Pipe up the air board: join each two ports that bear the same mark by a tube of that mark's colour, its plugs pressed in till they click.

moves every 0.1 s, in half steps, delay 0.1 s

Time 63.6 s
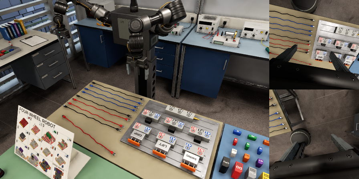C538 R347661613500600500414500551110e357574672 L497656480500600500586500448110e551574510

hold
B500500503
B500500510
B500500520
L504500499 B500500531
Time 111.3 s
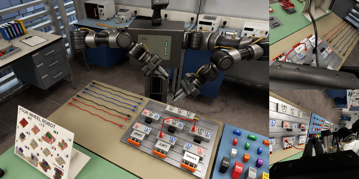C538 R539645456572564474569430519012e424595479 L548662431429569488484500599013e653606458

R587616527443442525500 L647514472500494500500
R579622525445440522500 L633550472500492500500
R568628524445440522500e588578467 L616584475500492500500
R554634522449442522500 L584616479500492500500
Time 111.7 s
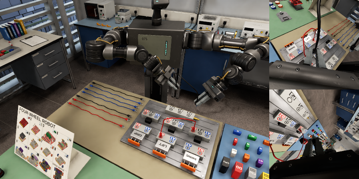C538 R556668461571567478561457567012e444606468 L575667425429568485480500598013e670613476

R541636520452446519500 L556632483500492500500e515538516
R527630516460454514500 L531634489500494500500
R514622512465460511500 L515628492500494500500
R505602507475472510500 L504608497500494500500
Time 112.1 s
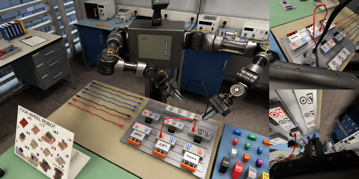C538 R564694465570569481537488592012e456624464 L586692422429568483476500597013e674622480

R501582506483480507500 L500588500
R501558504490488503500 L500564502498496502500
R498540502 L500546500
R498520500e504510501 L500524500
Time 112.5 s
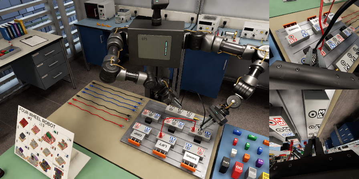C538 R565709466569570483525499597012e459637465 L586708422429568480473500596013e671628477

R498510500 L498510500
L500502500
hold
hold
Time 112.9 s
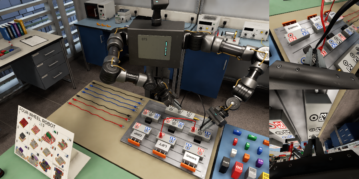C538 R565711465569570483525500597012e459638465 L586711422429567480473500596013e671630476

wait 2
R500506500 L498508502
R500514500 L498516502
R500520502 L500522502
R500520500 L500520500
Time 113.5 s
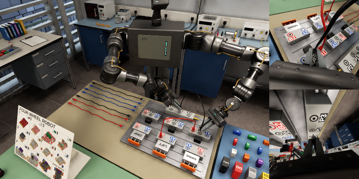C538 R565712465569570483525499597012e459639465 L586712422429567480473500596013e671630476

R498516500498500500500 L500518502
R498512500 L498514500
R500514502 L500514500
R500518500 L500518500500500498500e492500489
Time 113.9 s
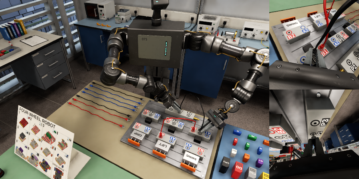C538 R565715465569570482525500597012e459642466 L586716422429567480473500596013e670632475

R498522500503500504500 L500524500501500496500
R498530498 L502534498503500493500
R498538498503498510500 L502544498505500491500
R496540499 L502552498
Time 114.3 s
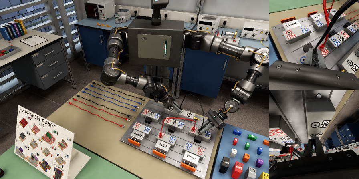C538 R565717465569570481525501597012e459644466 L586716422429567479473501596013e669631474

R498540498505498509500 L501554496506500489500
R495536497
hold
hold
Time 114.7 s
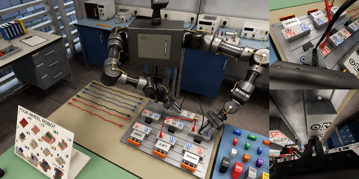C538 R565718465569570481525501597012e459645466 L586718422430568480473501596013e668632473

hold
hold
R498524498503498508500 L500526498503498495500
R498514498503498506500 L500516498502498498500
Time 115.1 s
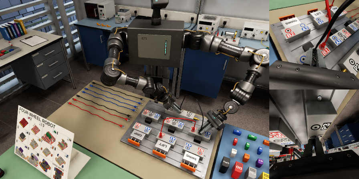C538 R565718465569570481525501597012e459645466 L586718422430568480473501596013e668632472

R498504500503498504500 L500506500502500500500
R498496500502500502500 L498496500502500502500
R498494500 L498494500500500502500
R498492500
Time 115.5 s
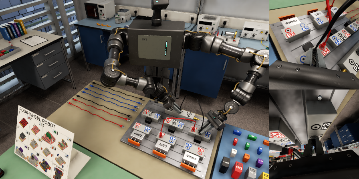C538 R565718465569570482525500597012e459645466 L586718422429568481473500596013e669632473

L498492500
hold
hold
R498494500500500498512 L498494500498500500511
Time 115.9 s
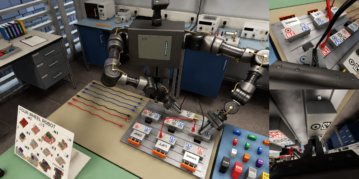C538 R565718465569571483525500597012e459644466 L586718422429568480473500596013e669632474

R498496500
hold
L501506504
hold
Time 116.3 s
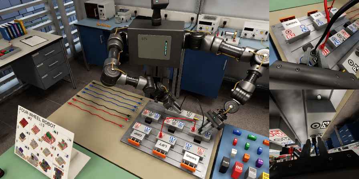C538 R565717465569570483525500597024e459644466 L586717422429568480473501596024e669632474

R500504500
hold
hold
hold
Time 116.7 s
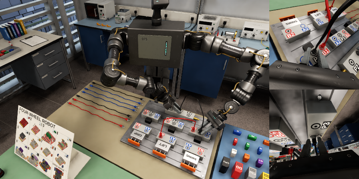C538 R565718465569570483525500597024e459644466 L586718422429568480473501596024e669632474

hold
R498500500 L502498500
R496496503502502500500 L506494501
R488486504506508499500 L513484504
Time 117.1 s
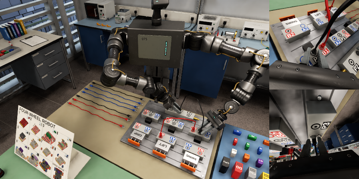C538 R565718465569570483525499597024e459644466 L586718422429568480473500596024e669632474

R481474507512514498500 L521474507
R473454510520522497500 L529454508500502500500
R470438513528532498500 L538436509500504500500
R466420515538542496500e479432493 L540412508502506500500
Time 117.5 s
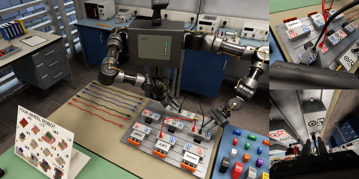C538 R561711467568571482535490593024e456641466 L591711423429568480474501596024e672630478

R464408516545552493500e479416493 L535392507502506498500
R457402509551560492500 L521374503500508498500
R446406502555564492500 L505366503500510498500
R430424490555566492500 L482364503502510498500
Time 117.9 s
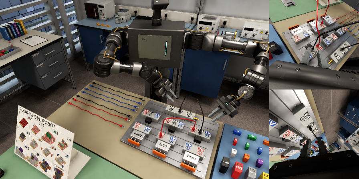C538 R553694469565573480563462568024e451627465 L597690424429568483478501597024e678624487

R414448481555568492500 L460368504502510498500e487458484
R403484472553568492500 L434380508502510498500
R398512469553570490500e407498530 L415390513502510498500
R400534468553572490500e410522532 L397408517502510498500
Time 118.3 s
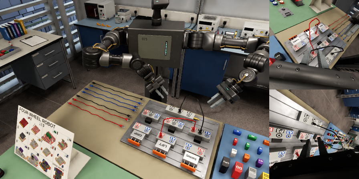C538 R537685465560577479580442516024e438616468 L588665425429569488484500599024e677617486

R404544470551570490500e418534533 L388424521500510498500
R409552471549572491500 L379442526500510500500
R409558475547572489500 L373456529500510500509
R410560479547572489500e431540541 L370470534500510500500
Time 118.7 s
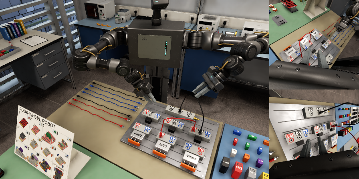C538 R518694460556580478569440458024e421622475 L566651430429570493491500600024e668607474

R411560483547572489500e436536542 L368480536500510500516
R409560485545574489500e440538545 L366492538500508500500
R410560491545574489500e442538547 L366498538500508500507
R415556499543574488500e447534548 L369508542
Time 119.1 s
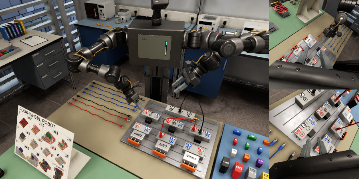C538 R501706457551583477533456416024e408629483 L541648437430571497496500600046e652599460

R426548503543574488500 L373516543500504502507
R440538507539572488500 L385522542500502502500e391486446
R459530508535568491500 L400526537500500502507e398494455
R477522506529560492500 L422530532500500500500e414500464
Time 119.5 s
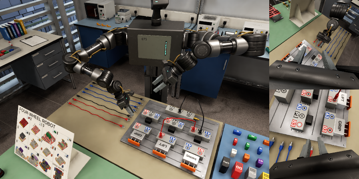C538 R487715457547585476484481403024e399635492 L517651445430571499499500600060e631595447

R490514501525550492500 L443530527500500500503e433508474
R498508500519536493500 L466524517e457508484
R500502500514524496500 L481518511e476510489
R502500500506514497500 L493508505e489504496
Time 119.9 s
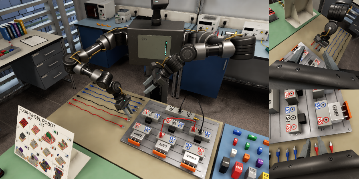C538 R485718458544586475454498411024e398638493 L506657450430571499499500600064e617596442

R502498500502508500500 L496504503
hold
L500500500
hold
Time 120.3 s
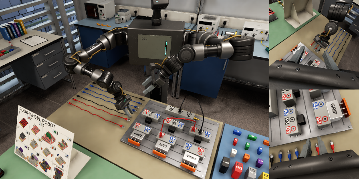C538 R485717458543587475450500414024e398638493 L505657450429571499499500600064e615596441

hold
B496500500
B484500500
B469500500
R501496508 B455500500
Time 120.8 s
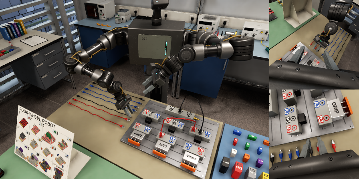C538 R485718461543587475450500413024e399637495 L506658452430571500499499600064e616596444

B447500501
B444500501
B448500501
B459500500
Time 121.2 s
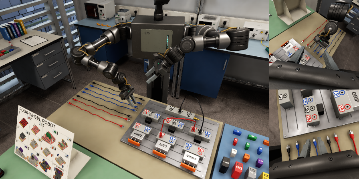C538 R491717484543587474450499413024e404637516 L512657477429571499499500600064e621596464

B474500500
hold
hold
hold
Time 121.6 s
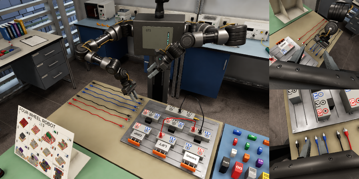C538 R493717493543587474450499413024e407638527 L514657486429571499499500600064e623596476

hold
hold
hold
hold
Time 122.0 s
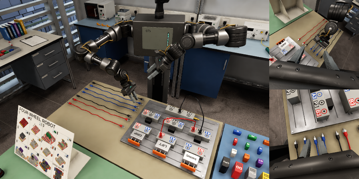C538 R493717492543587475450500413024e407638527 L514657484429571499499500600064e623596476

hold
R499512496497500494500
R500522498494500489500
R500538500491500483500
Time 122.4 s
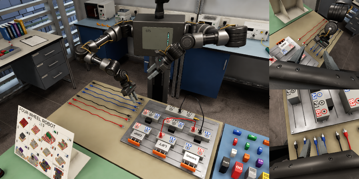C538 R493719491545586474450500413024e406638528 L514658484429571499499500600064e623596476

R500546498489500477500
R498552498486500476500
R497548496486500476500
R498536498489500481500
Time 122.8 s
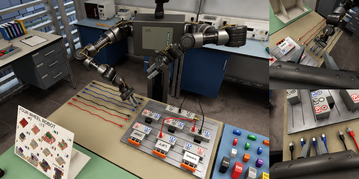C538 R493728491556576468450500413024e401650537 L514657484429571499499500600064e623596476

R498524500494500489500
R500512500
hold
R502502500
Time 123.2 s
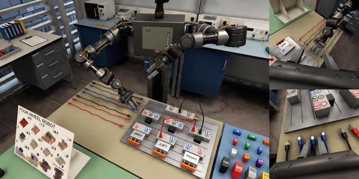C538 R492732491561571465450500413024e399657543 L514657484429571499499500600064e623596476

hold
R500502502500500500476
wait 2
R500502502500500500500
hold
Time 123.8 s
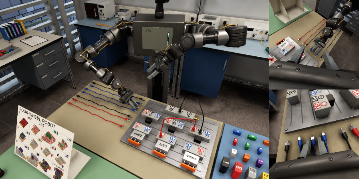C538 R493732491561571465450500413024e400657544 L514657484429571499499500600064e623596476

hold
hold
hold
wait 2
R500472500
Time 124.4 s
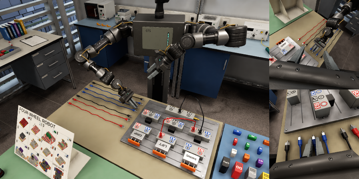C538 R492732491561571465450500413012e399657544 L514657484429571499499500600064e623596476

R498442500e487458494
R494402503e477434497
R487380508500500498500e469422509
R478364513497500492500e460418530
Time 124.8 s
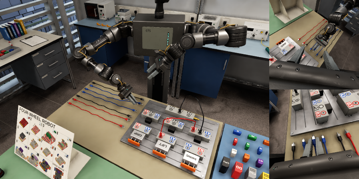C538 R492719492561571465450500413012e397651543 L514657484429571499499500600064e623596476

R468356519494498489500
R461354524492498485500
R457354525491498483500
R455354525491500481500
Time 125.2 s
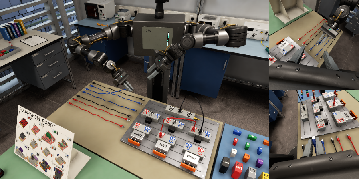C538 R485692495566565462450500413012e389635552 L514657484429571499499500600064e623596476

R455352525489500481500
R457352525489498483500e470444598 Le500502500
R459352524492498485500e481446588
R464350519494498489500
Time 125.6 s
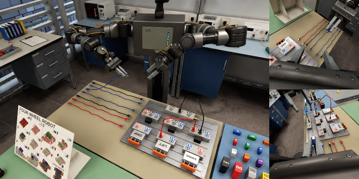C538 R477664500573554458451500413012e381624571 L514657484429571499499500600064e623596476

R474354516
R483366509499500496500
R492382503500500498500
R498402500 L498504500
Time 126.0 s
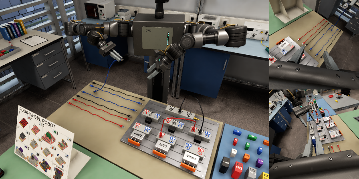C538 R472637503575550457451500413012e380615581 L514657484429571499499500600064e623596476

R502420498 L493510505
R504438497 L481526511
R507450495e506474487 L470542519
R517460489e509470478 L461558522
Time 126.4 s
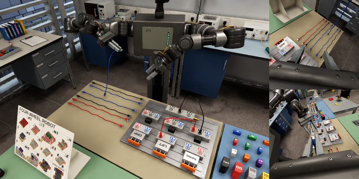C538 R472622503575550458451500413012e381610580 L511661486429571499499500600064e621598475

R526466484 L455566527
R537470480 L454570527
R543472475 L454570527
R550470472 L454570527e433552488
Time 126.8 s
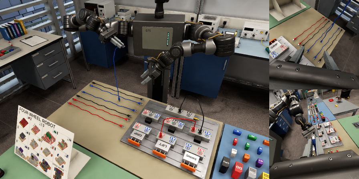C538 R477616500576550458451500413012e383604574 L503673491430571499499500600064e610606471

R556466469 L452570529e436550491
R562462466 L454568527
R566456466 L454566527
R558446469 L457560525
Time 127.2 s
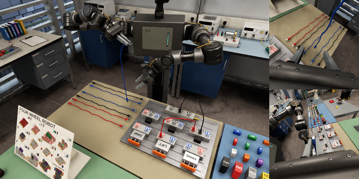C538 R488609494576550458451500413012e388597562 L493687496430571499499500600064e597616469

R543436477e537448464 L465552521
R523436489 L478536515
R508446499 L487518510
R500468502 L495506505
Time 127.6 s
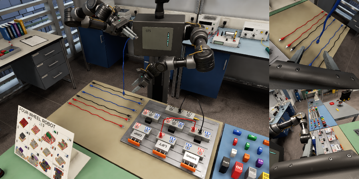C538 R496597489575550458451500413012e395588554 L487696500430571499499500600064e588626469

R500486502
hold
hold
hold
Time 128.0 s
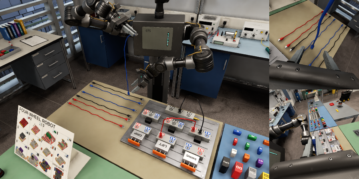C538 R496595490576550458451500413012e396586554 L487697500430571499499500600064e587627469

hold
hold
hold
hold
